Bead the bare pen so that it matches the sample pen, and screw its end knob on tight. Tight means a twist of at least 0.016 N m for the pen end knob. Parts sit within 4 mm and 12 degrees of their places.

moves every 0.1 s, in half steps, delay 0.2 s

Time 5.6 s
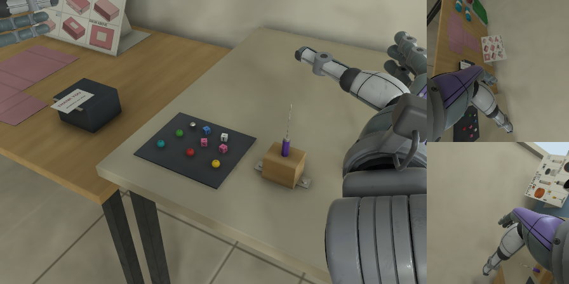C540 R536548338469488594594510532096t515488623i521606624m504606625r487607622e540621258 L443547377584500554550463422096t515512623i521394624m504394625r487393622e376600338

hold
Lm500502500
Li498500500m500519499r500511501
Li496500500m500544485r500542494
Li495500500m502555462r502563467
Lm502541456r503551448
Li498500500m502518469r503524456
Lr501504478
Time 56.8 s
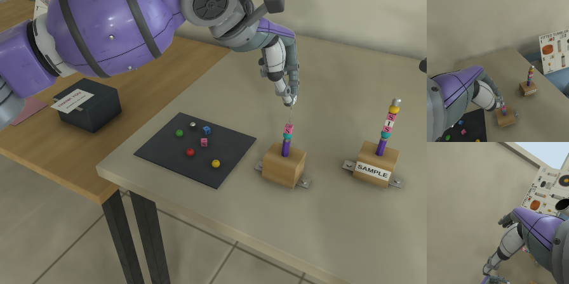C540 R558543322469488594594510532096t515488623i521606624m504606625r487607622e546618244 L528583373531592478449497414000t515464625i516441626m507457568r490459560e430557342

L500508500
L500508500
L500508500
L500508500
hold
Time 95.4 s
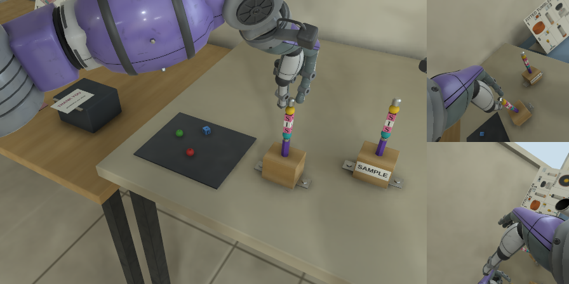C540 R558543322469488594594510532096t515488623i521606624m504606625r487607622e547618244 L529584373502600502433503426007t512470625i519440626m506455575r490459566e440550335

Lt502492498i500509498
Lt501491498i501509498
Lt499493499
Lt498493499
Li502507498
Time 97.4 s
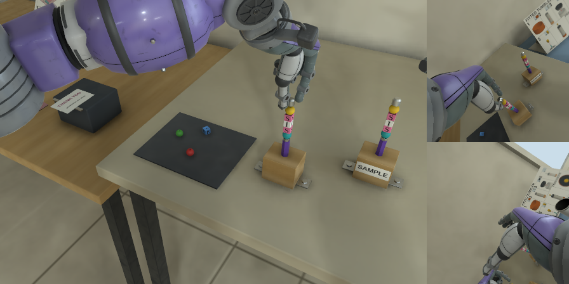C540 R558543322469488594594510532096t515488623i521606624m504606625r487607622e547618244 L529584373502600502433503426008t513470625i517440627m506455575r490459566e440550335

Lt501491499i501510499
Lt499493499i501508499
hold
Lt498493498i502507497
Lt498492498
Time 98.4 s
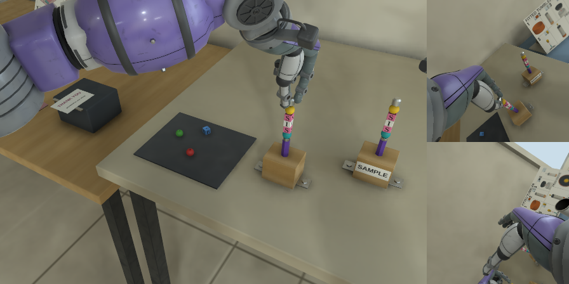C540 R558543322469488594594510532096t515488623i521606624m504606625r487607622e547618244 L529584373502600502433503426000t509465624i521446627m506455575r490459566e440550335

Lt498498500i503501500
Lt496500500i505498500
Lt496502500
Lt499503500i501495500
Lt504506499i496492500
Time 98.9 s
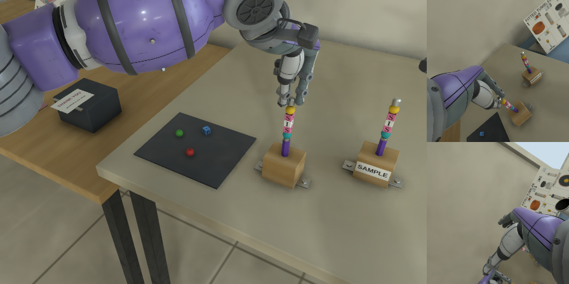C540 R558543322469488594594510532096t515488623i521606624m504606625r487607622e547618244 L529584373502600502433503426000t504464625i526449626m506455575r490459566e440550335

Lt510506499i492490500
Lt511505499i491493499
Lt508500500i494498500
Lt504495500i498505500
Lt501491499i500509499
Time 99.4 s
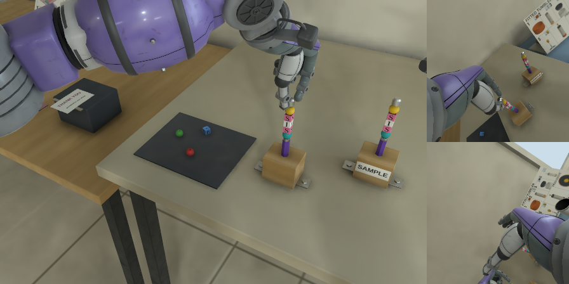C540 R558543322469488594594510532096t515488623i521606624m504606625r487607622e547618244 L529584373502600502433503426008t515470624i516439626m506455575r490459566e440550335

Lt499491499i501509498
hold
Lt498493499i502507498
Lt498493498
Lt497493498i503508498
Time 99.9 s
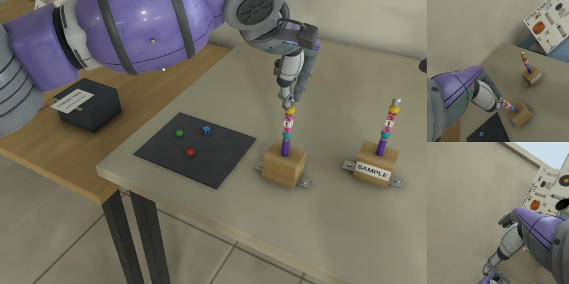C540 R558543322469488594594510532096t515488623i521606624m504606625r487607622e547618244 L529584373502600502433503426002t515466625i516444626m506455575r490459566e440550335

Lt497492498i503508498
Lt497491499i503508498
Li503508498
Lt499491499i502508498
Lt497497500i502502500
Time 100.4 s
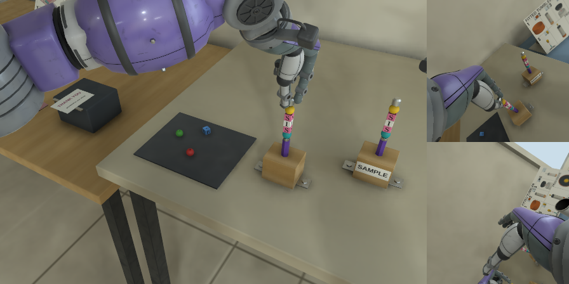C540 R558543322469488594594510532096t515488623i521606624m504606625r487607622e547618244 L529584373502600502433503426000t509464625i521446626m506455575r490459566e440550335

Lt496500499i503499500
Lt496502499i505497500
Lt498502499i503496500
Lt503505500i499492500
Lt508506500i493490500
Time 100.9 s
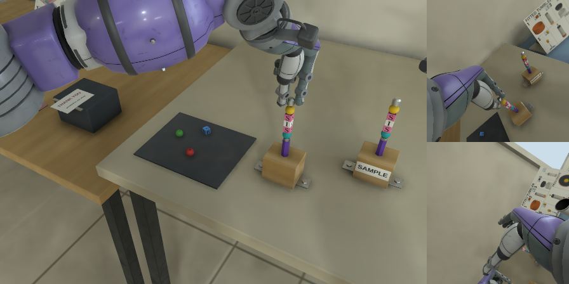C540 R558543322469488594594510532096t515488623i521606624m504606625r487607622e547618244 L529584373502600502433503426000t503465624i526449626m506455575r490459566e440550335

Lt511505500i490492499
Lt509502500i492497500
Lt505497500i496503500
Lt502493499i500508499
Lt501491499i502510499
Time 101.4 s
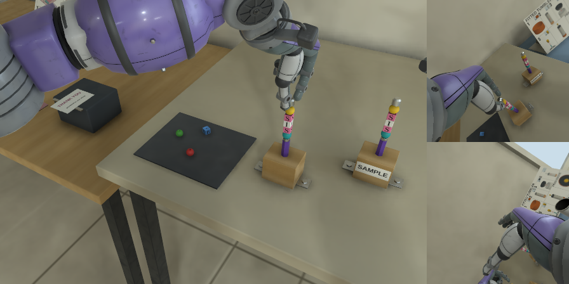C540 R558543322469488594594510532096t515488623i521606624m504606625r487607622e547618244 L529584373502600502433503426007t515470624i515440626m506455575r490459566e440550335

Lt499493499
Lt498493499i501507498
Li502507497
Lt497492498
Li503507498
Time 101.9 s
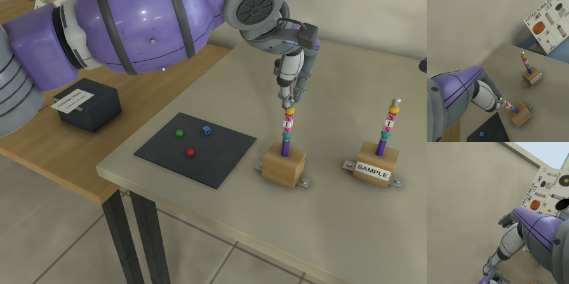C540 R558543322469488594594510532096t515488623i521606624m504606625r487607622e547618244 L529584373502600502433503426002t514467625i517444626m506455575r490459566e440550335

Lt497491498i503507498
Lt498491498i503508498
Lt498491498i502508498
Lt500491499
Lt497498500i503500500
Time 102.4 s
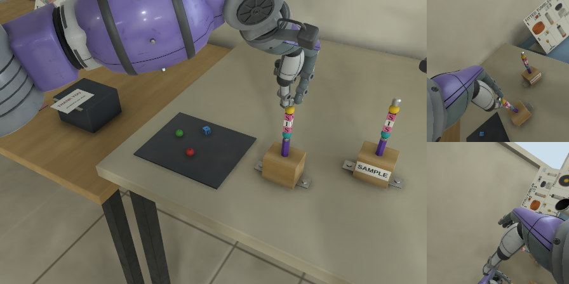C540 R558543322469488594594510532096t515488623i521606624m504606625r487607622e547618244 L529584373502600502433503426000t509464624i522448626m506455575r490459566e440550335

Lt495501500i505497500
Lt495502500i504496501
Lt499504500i500494501
Lt506506500i494494500
Lt511506500i490494500
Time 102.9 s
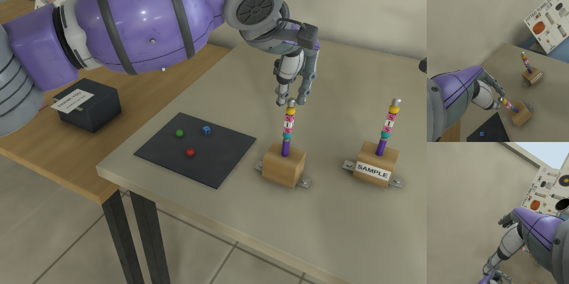C540 R558543322469488594594510532096t515488623i521606624m504606625r487607622e547618244 L529584373502600502433503426001t503465625i527445627m506455575r490459566e440550335

Lt511504500i491496500
Lt507499499i495501499
Lt503494499i499506499
Lt501491498i501510498
Lt499492499i501509499
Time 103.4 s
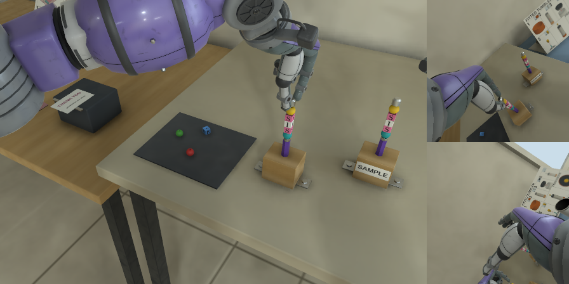C540 R558543322469488594594510532096t515488623i521606624m504606625r487607622e547618244 L529584373502600502433503426005t516468624i516442626m506455575r490459566e440550335

Lt498493499
Li502507498
Lt498493498
L500502500t498492498i503507498
Lt498491498i503508498
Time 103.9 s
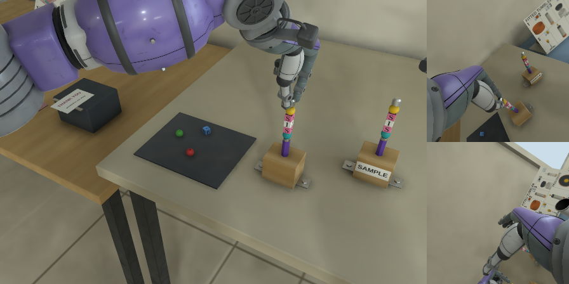C540 R558543322469488594594510532096t515488623i521606624m504606625r487607622e547618244 L529584373502600502433503426002t513467625i517444626m506455575r490459566e440550335

Lt498491499i503508498
Lt499491499i503509498
Lt500491499
Lt498498500i502502500
Lt497500500i503499500
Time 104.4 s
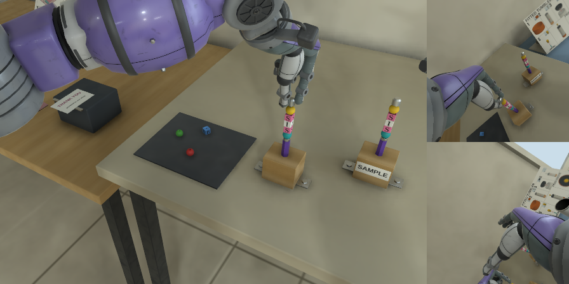C540 R558543322469488594594510532096t515488623i521606624m504606625r487607622e547618244 L529584373502600502433503426000t507463625i523447626m506455575r490459566e440550335

Lt496502500i504497500
Lt499503500i502495500
Lt504505499i498492500
Lt509506499i493490500
Lt511505500i490493500
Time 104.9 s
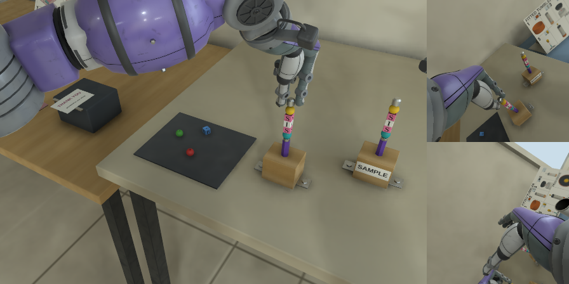C540 R558543322469488594594510532096t515488623i521606624m504606625r487607622e547618244 L529584373502600502433503426000t505466625i525446627m506455575r490459566e440550335

Lt508502500i493497500
Lt504496500i497504500
Lt502492499i501509498
Lt501491499i501509498
Lt499493499i501507498
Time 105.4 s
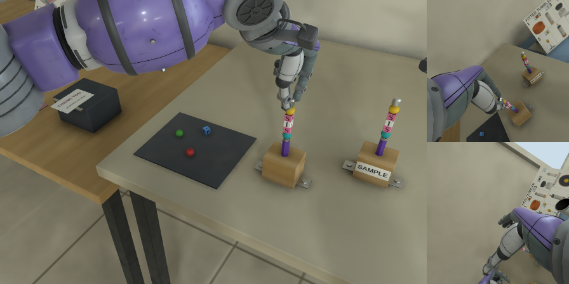C540 R558543322469488594594510532096t515488623i521606624m504606625r487607622e547618244 L529584373502600502433503426003t516467624i516443626m506455575r490459566e440550335

Lt498493498i501507498
Li502507498
Lt497493498i503508498
Lt497492499i504508498
Lt497491499i503508498
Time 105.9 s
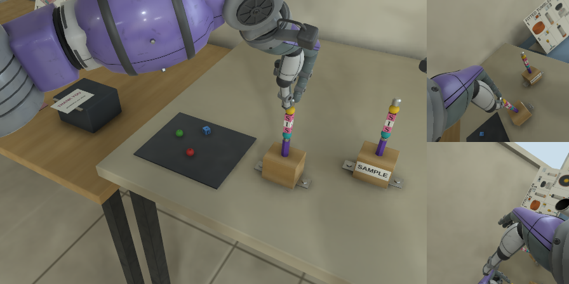C540 R558543322469488594594510532096t515488623i521606624m504606625r487607622e547618244 L529584373502600502433503426002t513466624i517444626m506455575r490459566e440550335

Li503508498
Lt500491498i502508498
Li501508498
Lt497499500i503500500
Lt495501500i504497500
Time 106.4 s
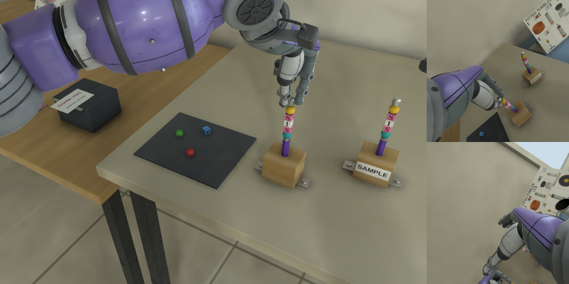C540 R558543322469488594594510532096t515488623i521606624m504606625r487607622e547618244 L529584373502600502433503426000t508463625i524448626m506455575r490459566e440550335

Lt496502500i503496500
Lt501505500i499494500
Lt507507500i493493500
Lt511506500i490494500
Lt510502500i492498500
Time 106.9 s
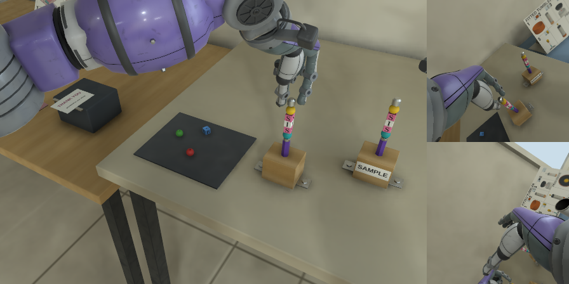C540 R558543322469488594594510532096t515488623i521606624m504606625r487607622e547618244 L529584373502600502433503426004t506467625i524442626m506455575r490459566e440550335

Lt506498500i496502500
Lt502493499i499507499
Lt501491498i501509498
Lt499492498i501508498
hold
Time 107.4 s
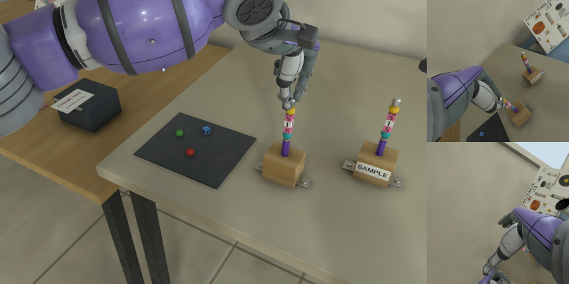C540 R558543322469488594594510532096t515488623i521606624m504606625r487607622e547618244 L529584373502600502433503426003t516467624i516443626m506455575r490459566e440550335

Lt498493499
Lt497493498i502507498
Lt497492498i503508498
Lt497491498i504508498
Lt498491499i503509498
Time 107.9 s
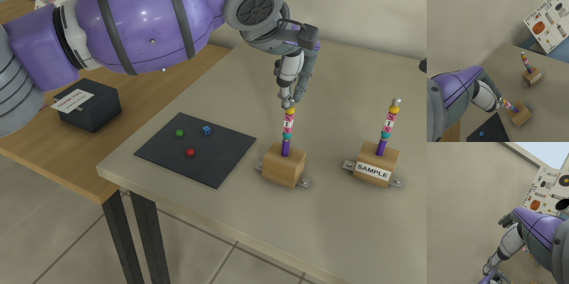C540 R558543322469488594594510532096t515488623i521606624m504606625r487607622e547618244 L529584373502600502433503426001t512466624i518444626m506455575r490459566e440550335

Lt499491499i502508498
Lt501491499i501508498
Lt498498500i502501500
Lt496501500i504498500
Lt496502500i504497500
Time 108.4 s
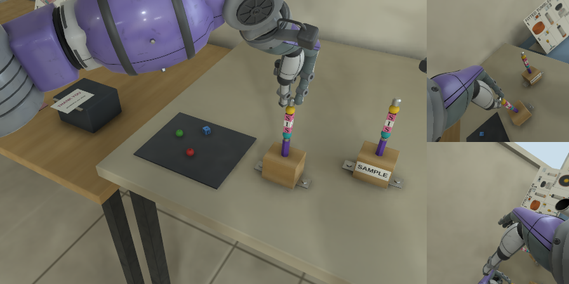C540 R558543322469488594594510532096t515488623i521606624m504606625r487607622e547618244 L529584373502600502433503426000t506463625i523448626m506455575r490459566e440550335

Lt500503500i502496500
Lt505506500i496494500
Lt510506500i491494500
Lt511505499i490496500
Lt508500499i494500500
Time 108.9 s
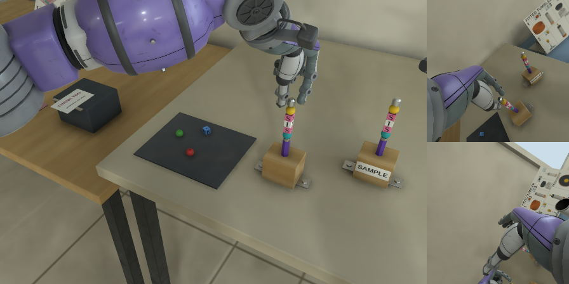C540 R558543322469488594594510532096t515488623i521606624m504606625r487607622e547618244 L529584373502600502433503426005t508468625i522441626m506455575r490459566e440550335

Lt504495499i498505499
Lt501491499i500509499
Lt499492499i501509499
hold
Lt498493499
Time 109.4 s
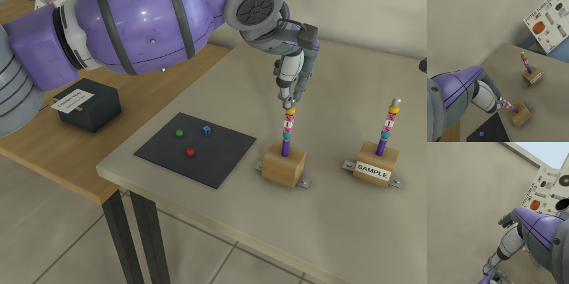C540 R558543322469488594594510532096t515488623i521606624m504606625r487607622e547618244 L529584373502600502433503426002t516466624i516443626m506455575r490459566e440550335

Lt498493499i503507498
Lt497492498
Lt497491498i503508497
Li503508497
Lt499491499i503508498
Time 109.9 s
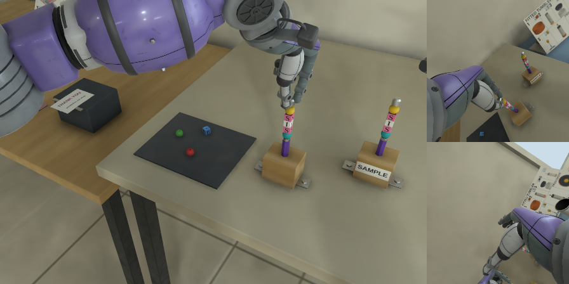C540 R558543322469488594594510532096t515488623i521606624m504606625r487607622e547618244 L529584373502600502433503426001t511466625i519445626m506455575r490459566e440550335

Lt500491499
Lt498497500i502501500
Lt497500500i503499500
Lt495502500i504497500
Lt497502499i502496500
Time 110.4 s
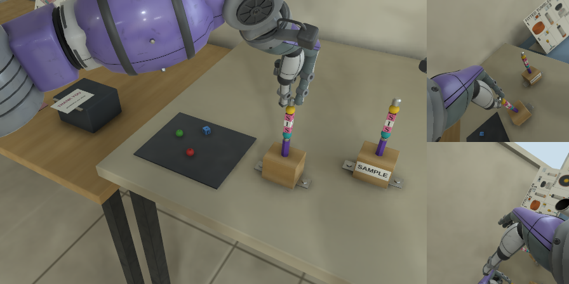C540 R558543322469488594594510532096t515488623i521606624m504606625r487607622e547618244 L529584373502600502433503426000t506463625i524447626m506455575r490459566e440550335

Lt502505499i498494500
Lt509506500i493494500
Lt512506500i490495500
Lt509502500i492499500
Lt505497500i496503500
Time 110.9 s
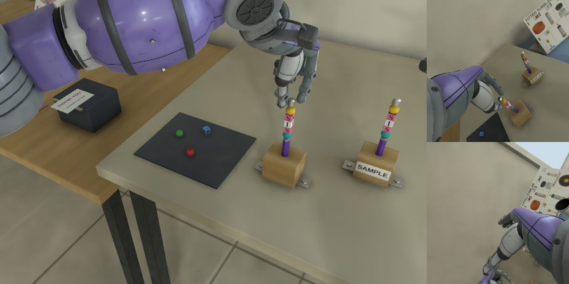C540 R558543322469488594594510532096t515488623i521606624m504606625r487607622e547618244 L529584373502600502433503426007t511470625i520440626m506455575r490459566e440550335

Lt502492499i500508499
Lt501491499i501510499
Lt499493498i501508498
Lt498493499
Lt498493498i502507497
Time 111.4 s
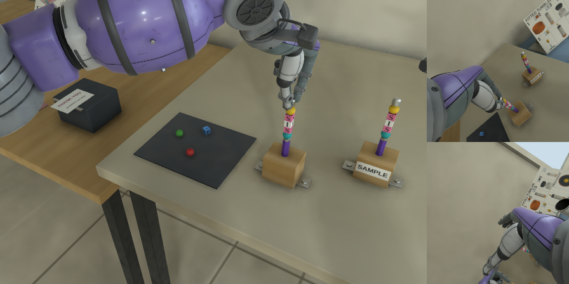C540 R558543322469488594594510532096t515488623i521606624m504606625r487607622e547618244 L529584373502600502433503426002t516467625i516444627m506455575r490459566e440550335

Lt498492498i503507498
Lt498492498i504508498
Lt497491498
Lt498491499i503509498
Lt499491499
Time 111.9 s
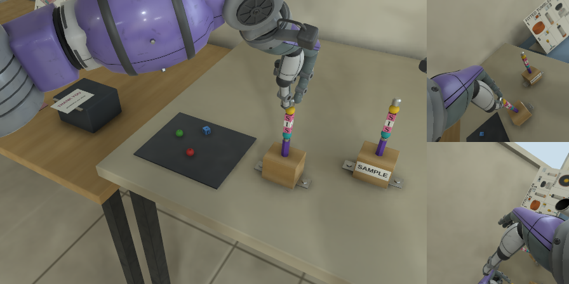C540 R558543322469488594594510532096t515488623i521606624m504606625r487607622e547618244 L529584373502600502433503426000t511465624i520445626m506455575r490459566e440550335

Lt500491499i501508498
Lt497499500i502500500
Lt495501500i504497500
Lt496502500i504496500
Lt500504499i501493500
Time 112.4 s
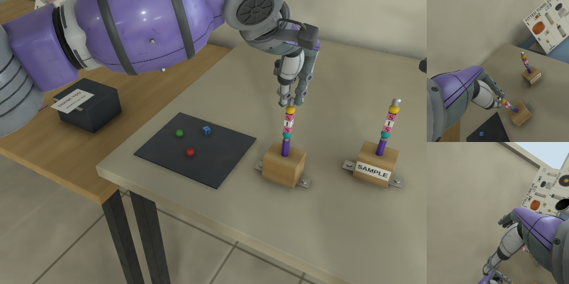C540 R558543322469488594594510532096t515488623i521606624m504606625r487607622e547618244 L529584373502600502433503426000t505464625i524449626m506455575r490459566e440550335

Lt506506499i495491500
Lt511506500i491492500
Lt511505500i491494500
Lt507499500i495501500
Lt503494499i498506499
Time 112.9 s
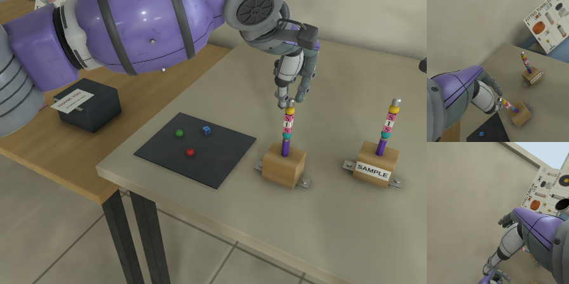C540 R558543322469488594594510532096t515488623i521606624m504606625r487607622e547618244 L529584373502600502433503426008t513470625i518440626m506455575r490459566e440550335

Lt501490499i501510499
Lt499492499i501508499
Li501507498
Lt498493499i502507498
Lt498493498
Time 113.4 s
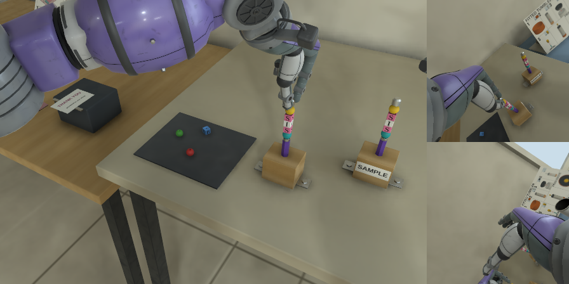C540 R558543322469488594594510532096t515488623i521606624m504606625r487607622e547618244 L529584373502600502433503426002t515466625i516444627m506455575r490459566e440550335

Lt497492498i503507498
Lt497492498i503508498
Lt497491499i503508498
Lt498491499i503508498
Lt499491499
